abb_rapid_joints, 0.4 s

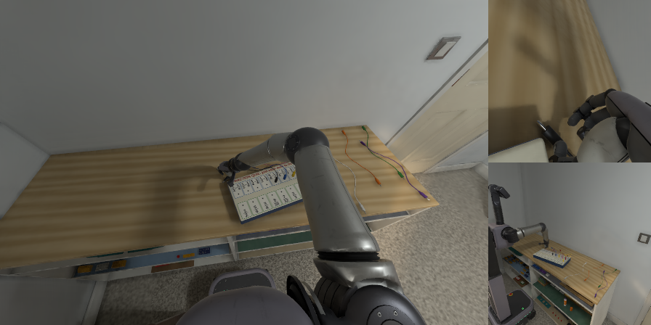R joints 101 7 28 77 4 -1 -58, 561 17 13, 0 0 -100, 69 72 0, 13, tips 15 21 90, 14 57 92, 5 37 62, -8 34 55. Torso joints 788. Base. Head -8 52. Camera 126 -11 673, 61 -9 -79, -14 -99 0
MoveAbsJ [101.2,7.3,28.2,77.4,4.0,-1.4,-57.9], vmax, fine, tool0;
g_MoveTo 13.4;
Set_thumb [14.5,21.0,90.2];
Set_index [14.4,57.3,91.6];
Set_middle [5.2,36.7,62.1];
Set_ring [-8.2,33.7,55.1];
Set_torso [787.6];
Set_base [0.0,0.0,0.0];
Set_head [-8.0,52.1];

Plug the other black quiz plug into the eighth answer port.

MoveAbsJ [98.9,7.3,28.9,75.5,3.2,-1.6,-58.5], vmax, fine, tool0;
g_MoveTo 13.8;
Set_thumb [14.6,20.3,90.8];
Set_middle [5.2,36.7,61.9];
Set_ring [-8.2,33.7,55.2];
Set_base [0.0,-0.1,0.0];
